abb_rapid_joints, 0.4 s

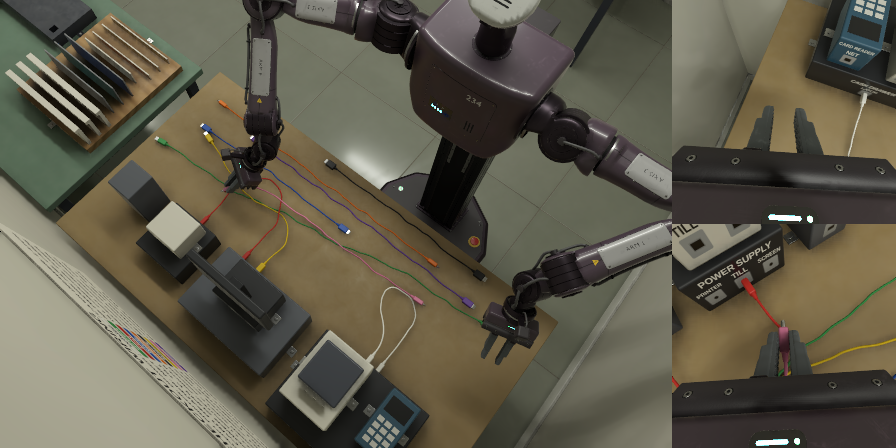R joints 103 65 -146 103 -25 -39 -35, 515 -433 79, 55 -32 -77, -50 -87 1, 11. L joints 40 96 -54 129 -44 -33 -52, 471 392 223, 63 16 -76, 26 -97 1, 23. Torso joints 847. Base. Camera 807 232 1475, -27 -24 -93, -64 77 -1
T_ROB_R: MoveAbsJ [102.7,65.4,-145.7,103.4,-24.7,-38.8,-34.7], vmax, fine, tool0;
T_ROB_R: g_MoveTo 11.0;
T_ROB_L: MoveAbsJ [39.9,96.2,-54.4,128.6,-44.2,-33.3,-52.5], vmax, fine, tool0;
T_ROB_L: g_MoveTo 22.9;
Set_torso [847.1];
Set_base [0.0,0.0,0.0];

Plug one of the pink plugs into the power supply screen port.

T_ROB_R: MoveAbsJ [95.6,72.3,-140.6,88.5,-7.3,-12.1,-70.7], vmax, fine, tool0;
T_ROB_R: g_MoveTo 0.0;
T_ROB_L: MoveAbsJ [40.2,96.0,-54.1,128.5,-45.0,-33.1,-52.2], vmax, fine, tool0;
Set_torso [844.9];
